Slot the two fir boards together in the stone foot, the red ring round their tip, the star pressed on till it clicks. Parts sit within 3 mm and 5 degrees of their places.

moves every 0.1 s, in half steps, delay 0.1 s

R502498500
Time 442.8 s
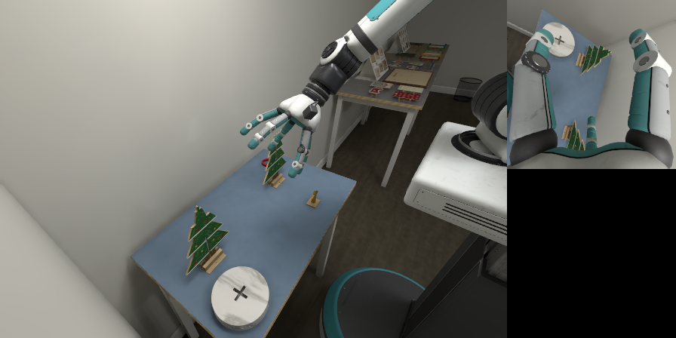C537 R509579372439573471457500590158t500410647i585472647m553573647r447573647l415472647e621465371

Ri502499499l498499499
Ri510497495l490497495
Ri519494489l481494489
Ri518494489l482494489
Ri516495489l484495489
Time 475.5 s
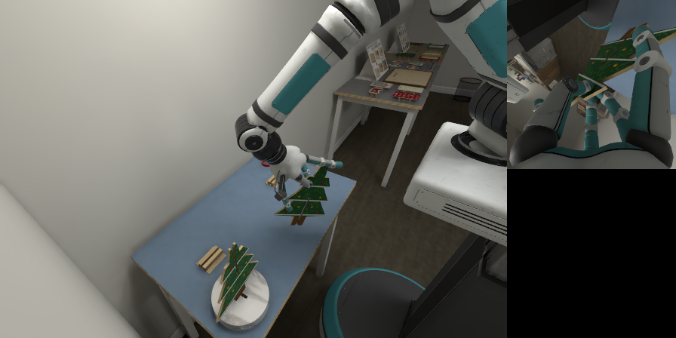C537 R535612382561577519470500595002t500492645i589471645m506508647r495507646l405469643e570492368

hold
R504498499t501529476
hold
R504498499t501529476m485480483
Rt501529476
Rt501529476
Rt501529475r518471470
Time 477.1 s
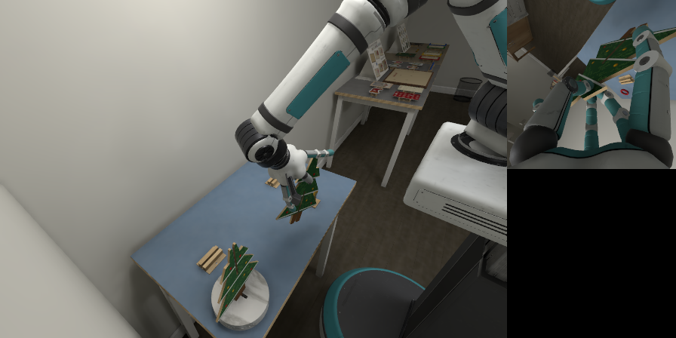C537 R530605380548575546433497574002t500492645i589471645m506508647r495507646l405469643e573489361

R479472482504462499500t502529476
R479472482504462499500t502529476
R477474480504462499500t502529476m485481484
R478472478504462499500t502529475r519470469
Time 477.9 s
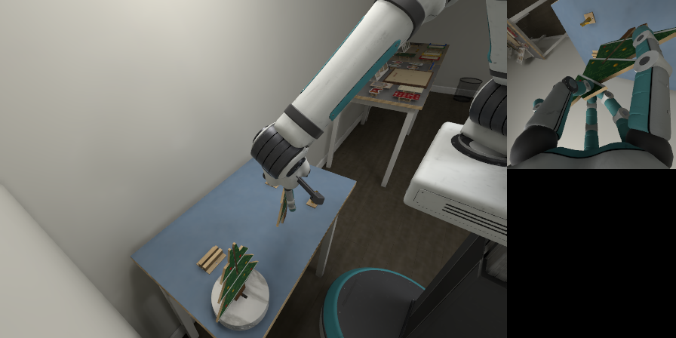C537 R518594372514571569403495525002t500492645i589471645m506508647r495507646l405469643e582483351

R474468467506462501500t502529476
R474466465506462501500t502529476
R475466461506462501500t502529476
R473466459506462501500t502529475
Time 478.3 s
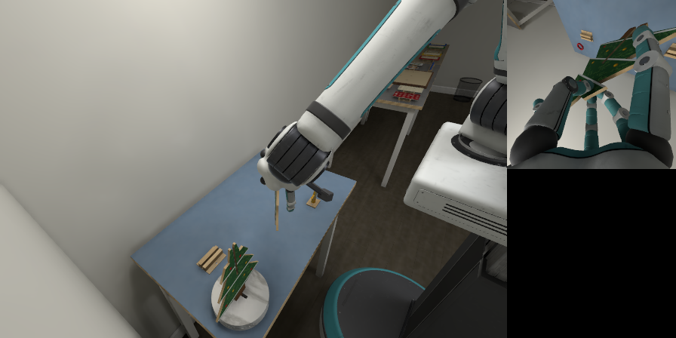C537 R510587363491568573400495493002t500492645i589471645m506508647r495507646l405469643e588479348

R473466457506462501500t502529475r519470468
R476464455508462501500t502529475
R476462453508462503500t502529475
R476462451508462503500t502529476m486482484
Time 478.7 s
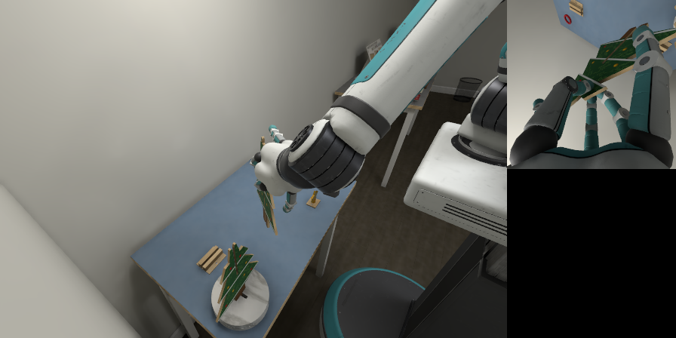C537 R504580354473564572405495469002t500492645i589471645m506508647r495507646l405469643e592477346

R477460449506462503500t502529476
R477460447508462503500t502529476
R479458447508462503500t502529476m486482485
R481458446508462503500t502529476
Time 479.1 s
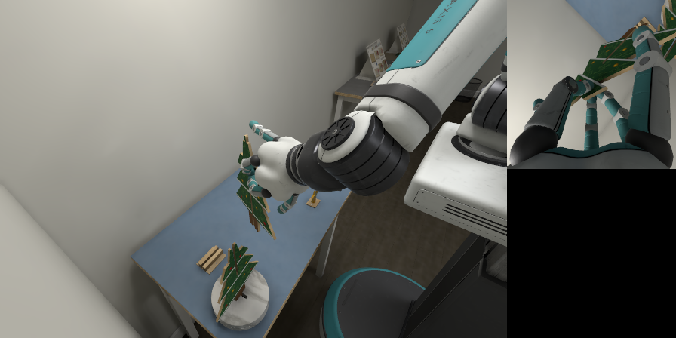C537 R498572343452560565418496443002t500492645i589471645m506508647r495507646l405469643e598475345

R481458446507462505500t502529476
R481460446509462508500t502529476
R483462446509464508500t502529476
R484472452507468505500t502529476
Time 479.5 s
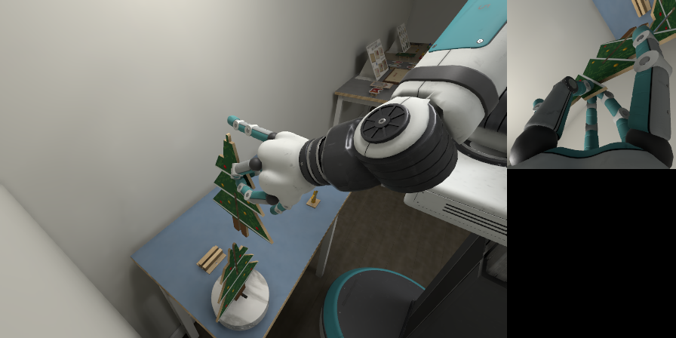C537 R492563329432553550439497421002t500492645i589471645m506508647r495507646l405469643e605472346

R489500470503478505500t502529476r519469467
R497524485502488502500t502529476
R501522496t502529476
Rt502529476
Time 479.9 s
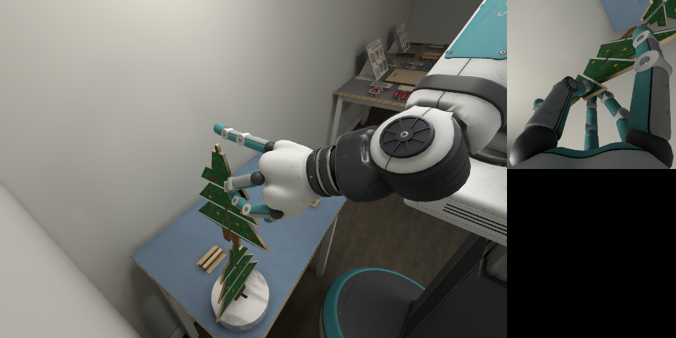C537 R491565324426551544448498414002t500492645i589471645m506508647r495507646l405469643e604472345

Rt502529476
Rt502529476
Rt503529476
Rt503529476
R500498502t503529476m486483486
R499498504t503529476
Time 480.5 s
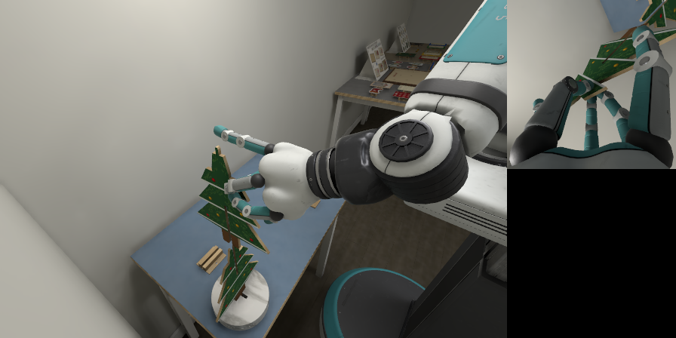C537 R491565324426551544448498414002t500492645i589471645m506508647r495507646l405469643e604472345

Rt503529476
Rt503529476
Rt503529476r519469466
Rt503529476
R502500500500498500500t503529476
R502506500500496500500t503529476
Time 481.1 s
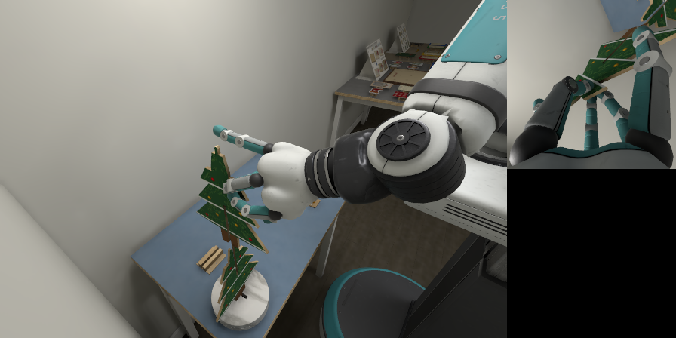C537 R490565324426551544448498415002t500492645i589471645m506508647r495507646l405469643e604472345

R502512502500494498500t503529476
R502518502t503529476
R502528502t503529476
R502542502t503529476
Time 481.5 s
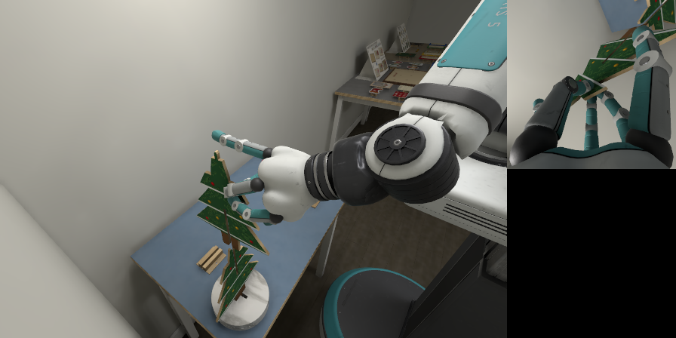C537 R490567324425552542451499413002t500492645i589471645m506508647r495507646l405469643e603472345

R502560502t503529476
R502580500t503529476
R502588500t503529476
R502584500t503529476
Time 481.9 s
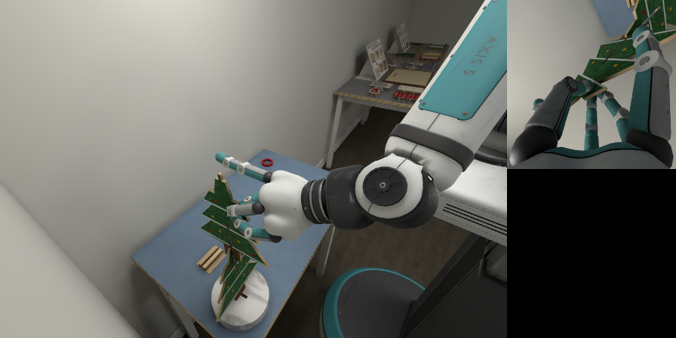C537 R490580324425552542451499413002t500492645i589471645m506508647r495507646l405469643e597477340

R504572503t503529476
R504556503t503529475m487483486r519468465
R504552503t503529475
R502562500t503529476
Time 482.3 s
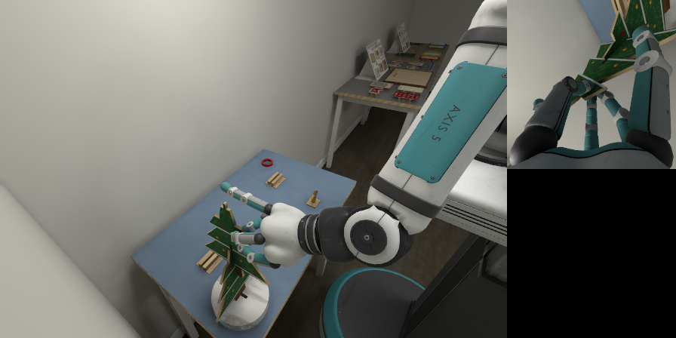C537 R490597324425552542451499413002t500492645i589471645m506508647r495507646l405469643e589484335

R502572500t503529476m487484487
R502572500t503529476
R504566503t503529476
R504558503t503529476
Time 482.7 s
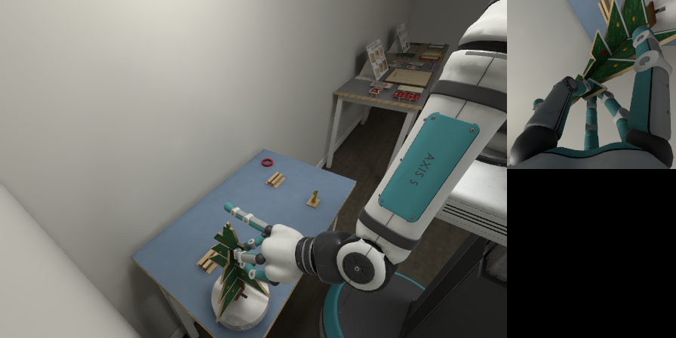C537 R490611324425552542451499413002t500492645i589471645m506508647r495507646l405469643e581492329

R504540501t503529476
Rt503529476
R502500500t503529476
Rt503529476
